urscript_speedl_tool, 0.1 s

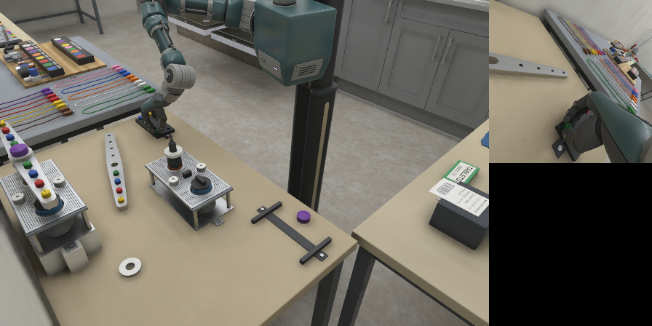R -296 632 1022, 0 100 1, -94 0 34, 9, tips 15 34 123, 23 58 125, 6 57 125, -10 41 57, -21 40 52. Base. Camera 1458, -1 60 80, 100 1 0

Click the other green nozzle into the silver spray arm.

speedl(in_tool([0.000, 0.001, -0.005, 0.00, 0.00, 0.00]), a=5)
rq_move(255)
set_thumb([0.000, 0.000, 0.000])
set_index([0.000, 0.000, 0.000])
set_middle([0.000, 0.000, 0.000])
set_ring([0.004, 0.006, -0.009])
set_little([0.000, 0.000, 0.000])
set_base([0.000, 0.000, 0.00])
